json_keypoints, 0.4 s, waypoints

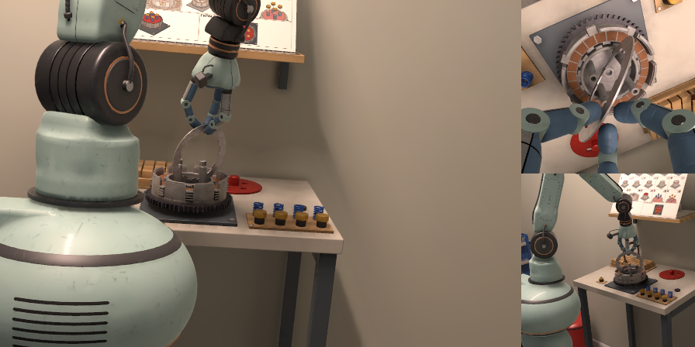R 346 -175 185, 18 15 -97, 76 61 23, 13, tips 0 -15 144, 12 7 144, -12 7 144. Base. Camera -1035 -135 431, 97 -11 -24, -9 -99 9
{"arm": {"points": [324.2, -192.9, 301.6, 333.6, -185.4, 181.1, 358.6, -165.3, 188.8], "thumb": [0.0, -15.5, 144.4], "index": [12.3, 7.3, 144.0], "middle": [-12.0, 6.7, 143.8]}, "base": [0.0, 0.0, 0.000]}

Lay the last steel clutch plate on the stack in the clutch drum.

{"arm": {"points": [322.8, -194.0, 299.8, 332.5, -186.5, 179.5, 355.3, -167.8, 186.3], "thumb": [0.0, -12.5, 144.6], "index": [9.0, 5.0, 143.6], "middle": [-8.8, 5.2, 143.5]}, "base": [0.2, 0.2, 0.000]}
